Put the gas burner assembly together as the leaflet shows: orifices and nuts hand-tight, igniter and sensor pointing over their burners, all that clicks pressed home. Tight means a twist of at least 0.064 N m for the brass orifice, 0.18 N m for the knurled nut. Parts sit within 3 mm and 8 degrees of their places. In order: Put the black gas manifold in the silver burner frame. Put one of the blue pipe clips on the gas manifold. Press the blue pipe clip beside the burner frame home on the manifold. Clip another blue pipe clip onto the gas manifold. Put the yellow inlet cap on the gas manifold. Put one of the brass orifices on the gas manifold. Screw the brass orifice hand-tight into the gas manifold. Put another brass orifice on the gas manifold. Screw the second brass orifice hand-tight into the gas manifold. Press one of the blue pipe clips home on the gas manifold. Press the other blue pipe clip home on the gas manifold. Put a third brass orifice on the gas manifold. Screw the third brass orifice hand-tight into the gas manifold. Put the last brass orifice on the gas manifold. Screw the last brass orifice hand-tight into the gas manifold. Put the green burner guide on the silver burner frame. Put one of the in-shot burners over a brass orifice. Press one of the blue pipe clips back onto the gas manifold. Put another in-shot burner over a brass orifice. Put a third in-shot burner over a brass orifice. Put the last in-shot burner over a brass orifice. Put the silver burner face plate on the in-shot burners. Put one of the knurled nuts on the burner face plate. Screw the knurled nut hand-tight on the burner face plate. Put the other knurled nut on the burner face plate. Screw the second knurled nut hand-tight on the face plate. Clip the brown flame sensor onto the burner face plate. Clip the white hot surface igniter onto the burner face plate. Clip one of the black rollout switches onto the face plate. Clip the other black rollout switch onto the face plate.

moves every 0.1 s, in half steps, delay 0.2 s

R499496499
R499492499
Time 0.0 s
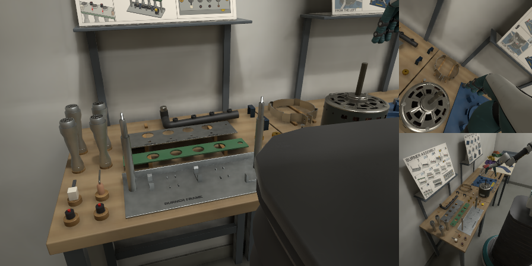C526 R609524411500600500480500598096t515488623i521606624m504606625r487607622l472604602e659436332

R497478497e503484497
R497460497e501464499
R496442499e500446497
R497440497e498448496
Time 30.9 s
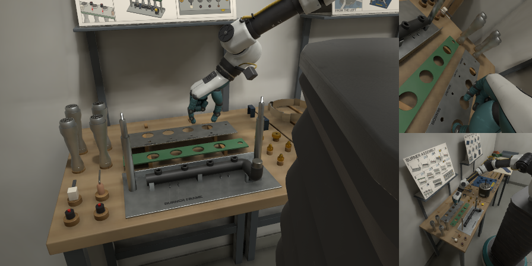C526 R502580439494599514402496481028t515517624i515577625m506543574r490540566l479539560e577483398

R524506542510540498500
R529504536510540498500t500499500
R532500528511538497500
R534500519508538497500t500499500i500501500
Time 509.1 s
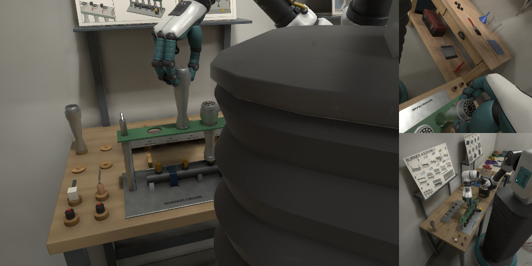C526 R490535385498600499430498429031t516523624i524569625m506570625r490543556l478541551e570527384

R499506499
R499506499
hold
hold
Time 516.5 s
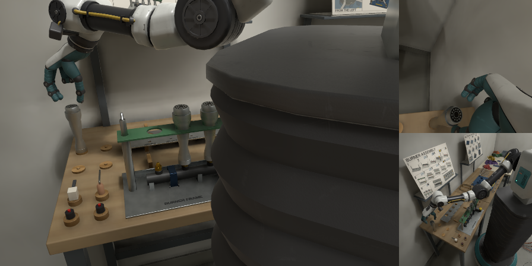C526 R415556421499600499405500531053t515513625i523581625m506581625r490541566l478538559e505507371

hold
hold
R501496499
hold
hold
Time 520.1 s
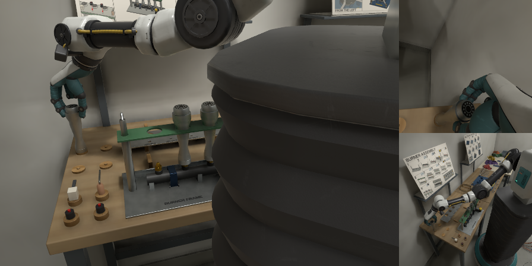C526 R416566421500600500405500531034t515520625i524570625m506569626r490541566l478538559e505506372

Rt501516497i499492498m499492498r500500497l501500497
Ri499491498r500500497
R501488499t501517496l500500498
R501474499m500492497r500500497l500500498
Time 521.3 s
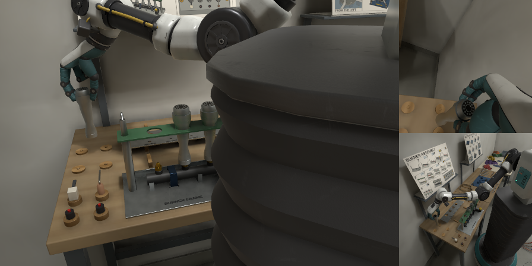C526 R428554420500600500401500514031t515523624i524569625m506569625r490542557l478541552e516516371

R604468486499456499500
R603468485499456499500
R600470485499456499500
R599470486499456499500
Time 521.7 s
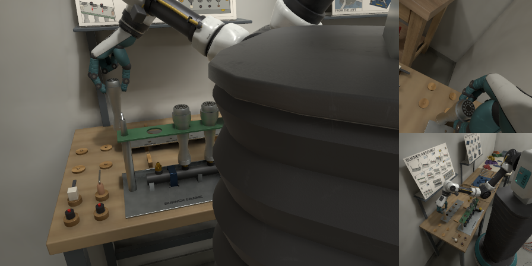C526 R449548417499600501401499486031t515523624i524569625m506569625r490542557l478542551e532524377

R597470488499456499500
R596470489499456499500
R595470491499456499500
R592470491499456499500
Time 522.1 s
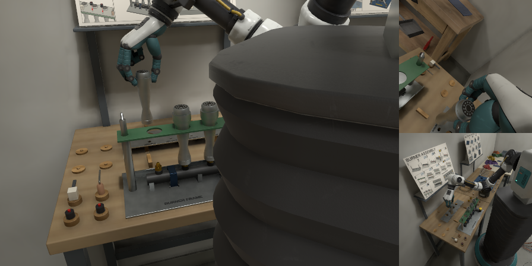C526 R468542415499600501409500458031t515523624i524569625m506569625r490542557l478542551e550525388

R589470491499458499500
R589470491499458499500
R586470494497458497500
R583470494496458499500
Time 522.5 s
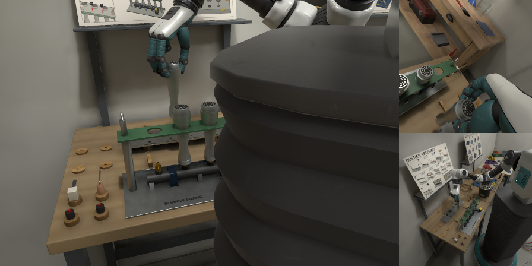C526 R485537413500600501425501434031t515523624i524569625m506569625r490542557l478542551e570516402

R579470495497456500500
R576470495499456499500
R571470498499458499500
R566470500499460499500
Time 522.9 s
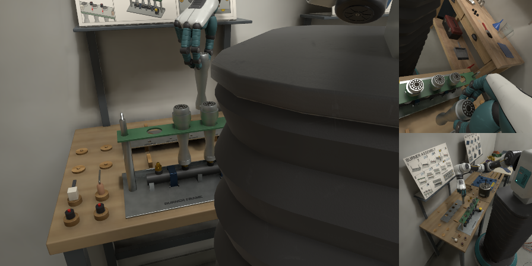C526 R502532412500600501447500415031t515523624i524569625m506569625r490542557l478542551e588496415

R551474502499468501500
R528484499
hold
R499496499499500499500
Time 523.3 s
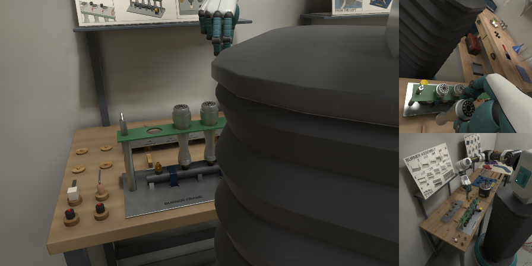C526 R515527412500600500472500404031t515523624i524569625m506569625r490542556l478542551e596471423

hold
hold
hold
B500500507
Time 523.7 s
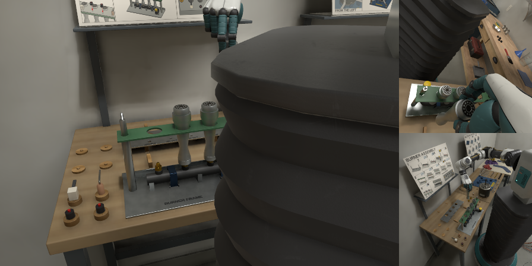C526 R516527412500600500474500404031t515523624i524569625m506569625r490542557l478542551e596468423

B500500520
Rt503522494i498489497r500501499 B501500535
R496498499 B501500548
B501499560
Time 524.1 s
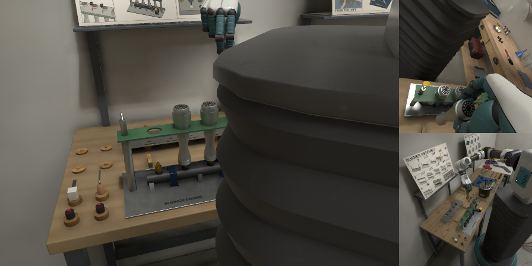C526 R514527411500600500476500403031t515523624i524569625m506569625r490542556l478542551e593468425

B501499568
B502499574
B502500575
B501500573
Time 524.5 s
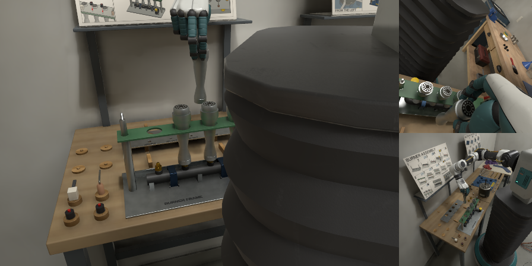C526 R499527406500600500489500401031t516523624i524569625m506568625r490543556l478542551e573468431

B501500568
B501499558
B501499548
B501500534
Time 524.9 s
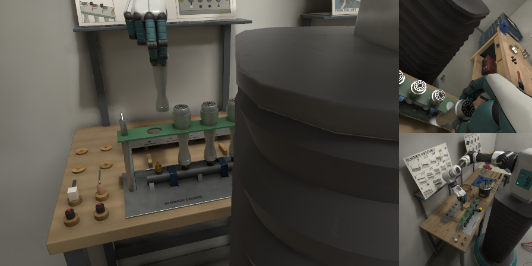C526 R479527395500600500511500401031t516523625i524569625m506568625r490543556l478542551e546469434

B501500518
hold
hold
R503498497500498500500 B500500500
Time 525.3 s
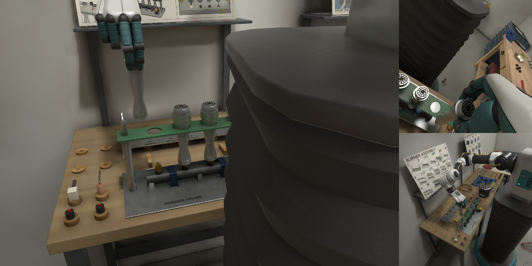C526 R468527386500600500523500403031t516523625i524569625m506568625r490543556l478542551e532468434

R513502490500486500500
R521508481500472500500
R528510477501464501500
R528510477501462501500
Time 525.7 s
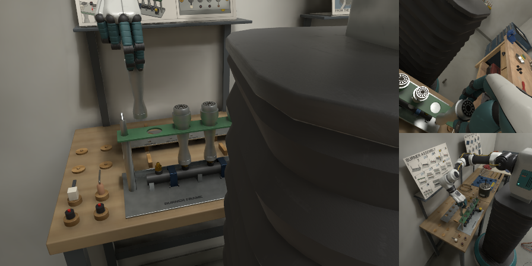C526 R468527386500600500525500403031t516523625i524569625m506568625r490543556l478542551e532470434

R525508480500462500500
R519508480500464500500t501522494m500491497
R512504487501476499500
hold
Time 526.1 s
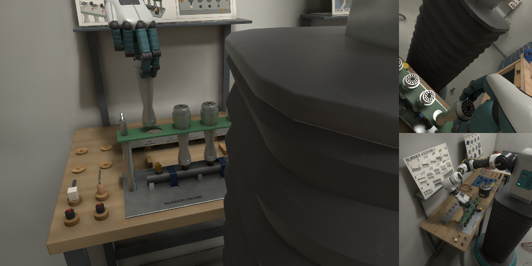C526 R474530382499600500549500413031t516523625i524569625m506568625r490543556l478542551e532484430

hold
R499496499500500500500
hold
hold
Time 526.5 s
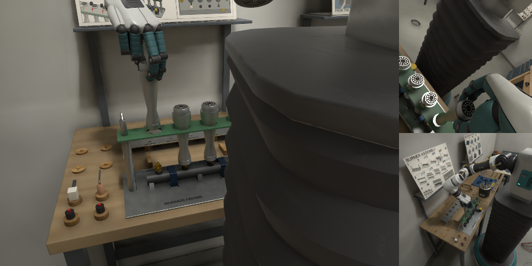C526 R475530380500600500558500419031t516523624i524569625m506569625r490543556l478542551e531491426

R500500497
R500504497501500499500
R500506497
R500508497
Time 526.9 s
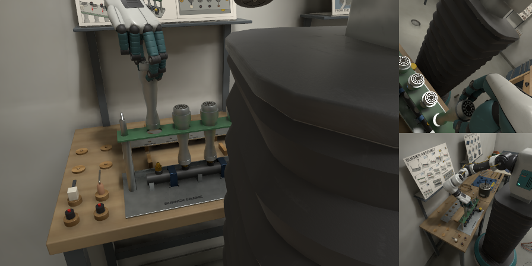C526 R475531380500600500558500419031t516523624i524569625m506569625r490543556l478542551e531491426

R498508496
R500506497
R500504497
R500506497
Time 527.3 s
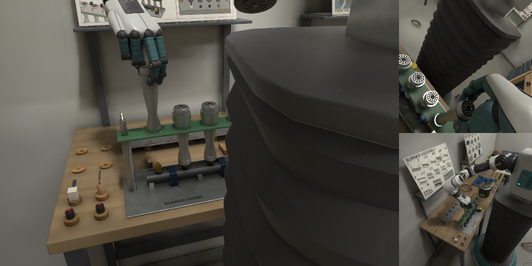C526 R475533380500600500558500419031t516523624i524569625m506569625r490543556l478542551e531494424

R500506497
R500506497
R499504499
R500506497
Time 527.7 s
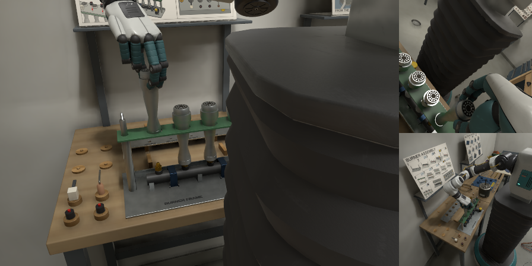C526 R475534380500600500558500419031t516523624i524569625m506569625r490543556l478542551e531496424

R500506497
R500506497
hold
R500500497
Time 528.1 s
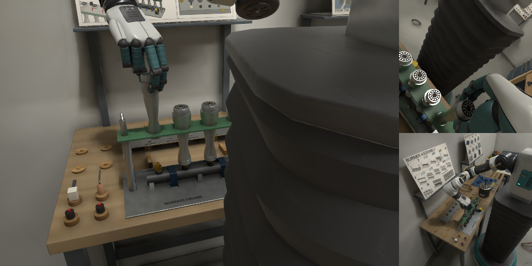C526 R475536380500600500558500419031t516523624i524569625m506569625r490543556l478542551e531497423

hold
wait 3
R497496497
R497498497
R497498497
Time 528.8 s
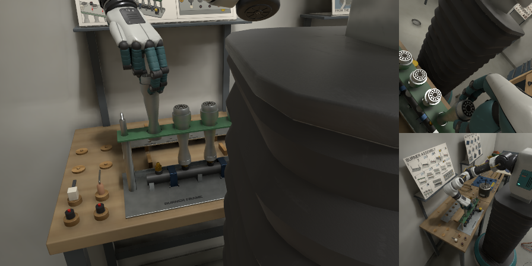C526 R475537380500600500558500419031t516523624i524569625m506569625r490543556l478542551e532498422

hold
hold
R500508497
R500522497
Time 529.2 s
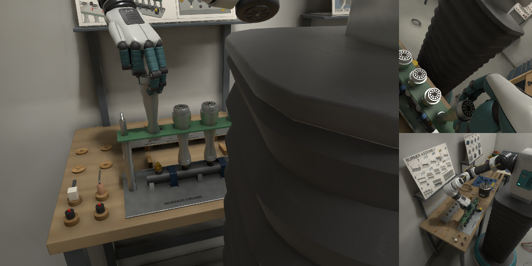C526 R475537380500600500558500419031t516523624i524569625m506569625r490543556l478542551e531499422

R500534497
R500540497
R500542497
R500542497
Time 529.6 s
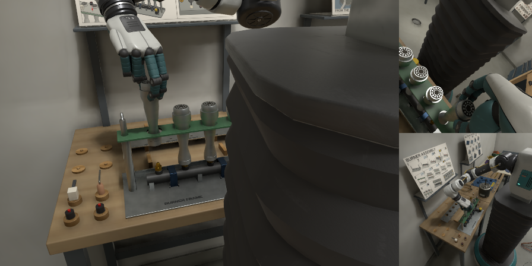C526 R475540380500600500558500419031t516523624i524569625m506569625r490543556l478542551e532502419

R500536497
R500526497
R500512497
hold
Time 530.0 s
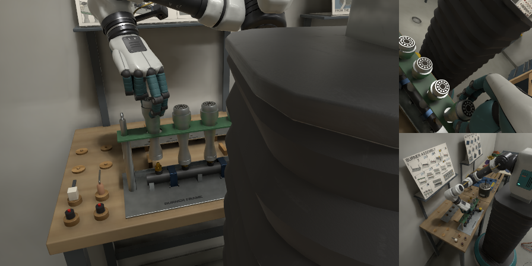C526 R475549380501600500558500419031t516523624i524569625m506569625r490543556l478542551e534510413

Rt500522494
hold
hold
R499500499
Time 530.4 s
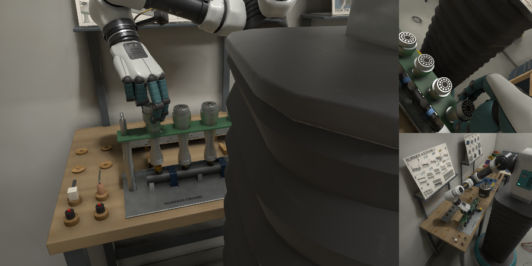C526 R475551380500600500558500419031t515523624i524569625m506569625r490543556l478542551e534511412

R499504499
R499508499
R500510497
R500508497
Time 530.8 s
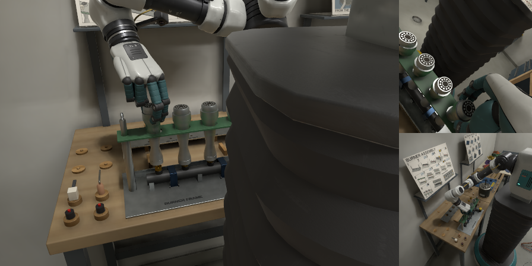C526 R475552380500600500558500419031t514523624i524569625m506569625r490543556l478542551e534512411

R500504497
Rt503522494
R500500497
hold
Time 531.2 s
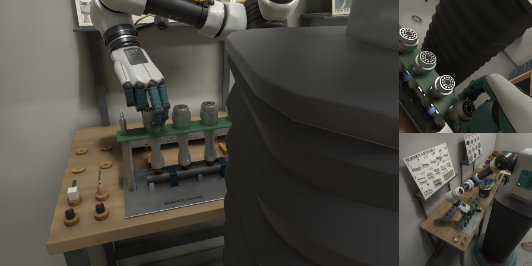C526 R475554380500600500558500419031t514523624i524569625m506569625r490543556l478542551e534513410

hold
R500498497
R500500497
hold
hold
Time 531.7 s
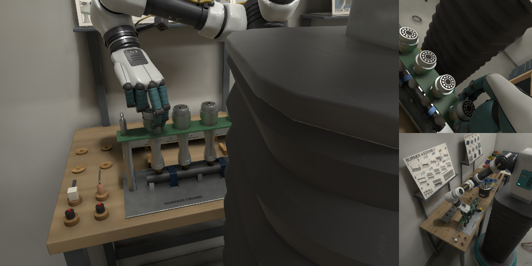C526 R475554380500600500558500419031t515523624i524569625m506569625r490543556l478542551e534514409

R499500499t502517496i498491498m500493498
Rt500506499i499497499m500498499
Rt500499500i500501500m500501500
Rt500497500i500503500m500503500
Rt500495500i500505500m500505500
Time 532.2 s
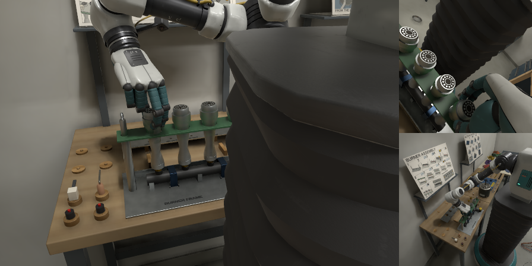C526 R475554380500600500558500419032t515522624i523569625m506569625r490543556l478542551e534514409

Rt500492500i500510500m500510500r500498504l500498504
Rt500494500i500507500m500507500r500499504l500499503
Rt500497500r500498507l501498506
Rl501500503
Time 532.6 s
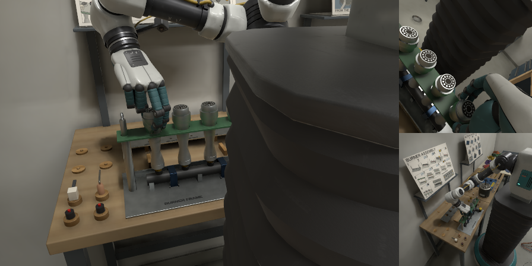C526 R475555380500600500558500419044t515517625i524576625m506575625r490542557l478541552e534514409

Rt500501500r500499505l500500503
Rr500500502l500500502
Rr500500502
hold
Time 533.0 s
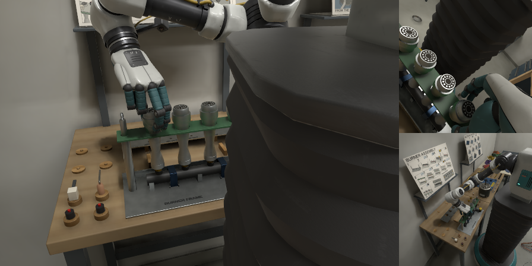C526 R475555380500600500558500419050t515514625i524579625m506579625r490540564l478540557e534514409

Rl501500501
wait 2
R501482499
R500466500501500499500
R500450511504504498500
R498444528510508498500
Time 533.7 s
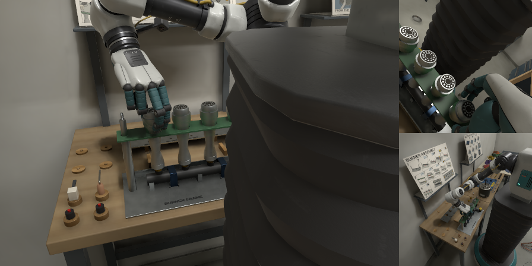C526 R475554380500600500558500419050t515515625i524580625m506579625r490540566l479540559e534513410

R498446559520514497500
R498454584527518495500t500495500i500504500m500505500
R497464599532522492500
R495478601532522492500t500495500i500505500m500505500
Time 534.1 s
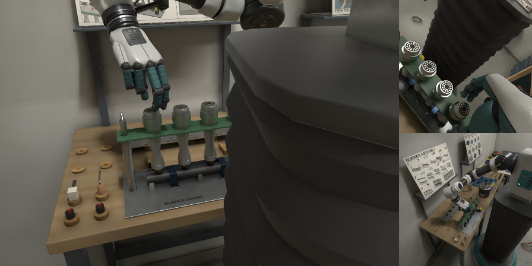C526 R475544386502600507554505416050t515515625i524580625m506579625r490540566l479540559e533502420

R496504593531518494500t500494500i500506500m500505500
R497530578527512495500t500495500i500505500m500505500
R500564550521506501500t500492500i500507500m500507500
R502590524514500505500
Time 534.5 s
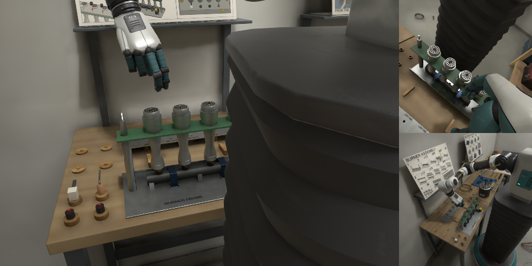C526 R474540407509596527543521412062t515508625i524586625m507585625r490540566l479540559e533488428

R510610507509496508500t500492500i500508500m500508500
R518616501507494510500
R527614509509496508500t500492500i500508500m500508500
R533608520509498503500m500506500
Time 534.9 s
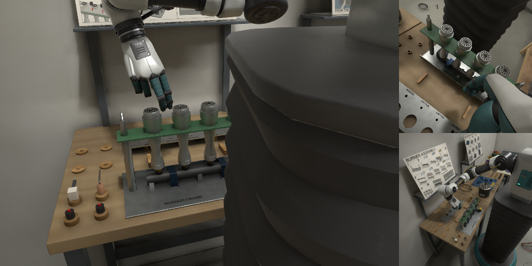C526 R474553414509593536540530413076t515501625i524592625m507592625r490540566l479540559e536501420

R530594532503504491500t500492499i500507499m500508500
R525576538495508479500
R514550538487512473500
R505526538480516475500
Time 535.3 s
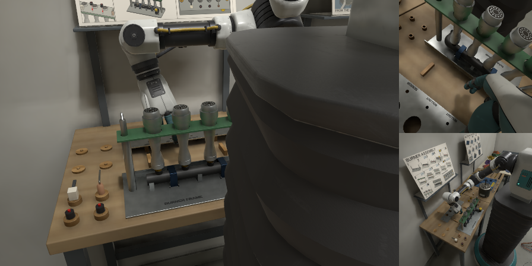C526 R481577419507591540540534415096t515491624i524603625m507603625r490540566l479540559e541513410

R500508541473518485500t500499500
R501498548467518496500
R503498552466516506500
R502500547471512513500
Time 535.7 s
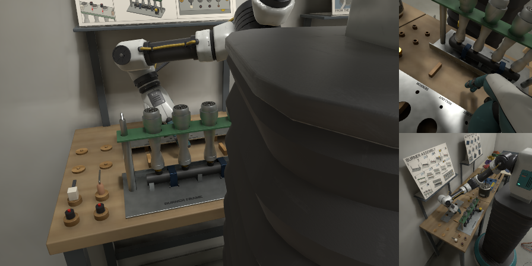C526 R483585426525593527536517408096t515488622i524606624m507606625r490540566l479540559e529515407

R502500527480508512500
hold
hold
hold
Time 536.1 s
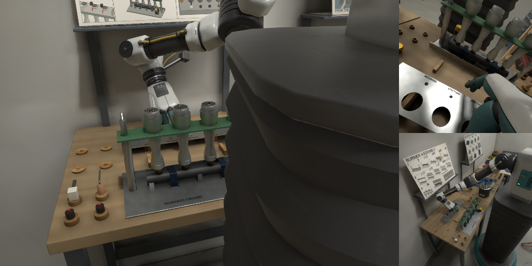C526 R483585435521598506527500404096t515487623i524606624m507606625r490540566l479540559e522509411

hold
R501496499
hold
hold
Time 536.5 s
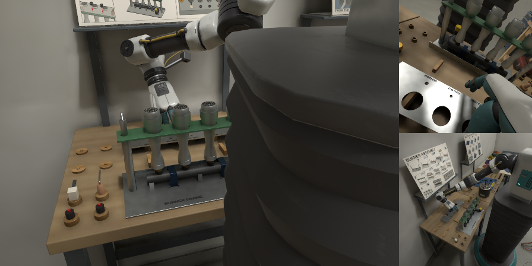C526 R483585435520598505527499404096t515487623i524606624m507606625r490540566l479540559e522509411

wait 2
R503508497
R506518497503500500500
R506526497
R504522498
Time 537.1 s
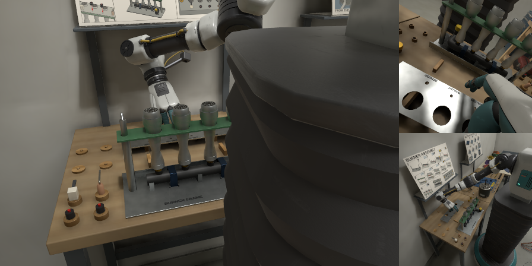C526 R483585435520598505527499404096t515487623i524606624m507606625r490540566l479540559e521509411

R500518497
R500510497
hold
hold
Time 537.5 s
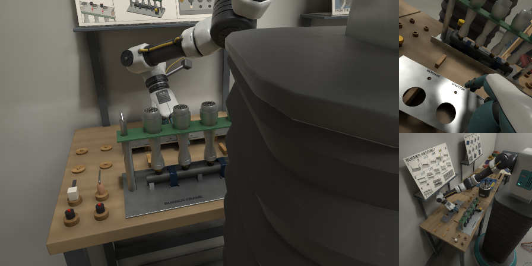C526 R484591435520598506527500404096t515487623i524606624m507606625r490540566l479540559e517511408

hold
hold
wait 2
R504494496
hold
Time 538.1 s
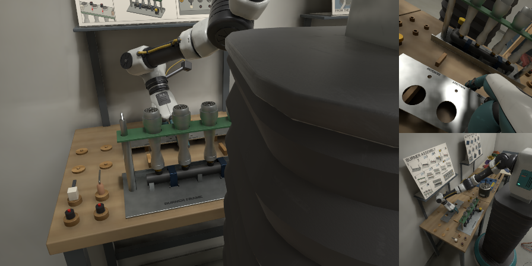C526 R484592435520598506527500404096t515487623i524606624m507606625r490540566l479540559e516511407

hold
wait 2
R500496497t500502501i500499501m500499500
Rt500511502i500495501m500494500
R498496496t500517502i500487501m500488500
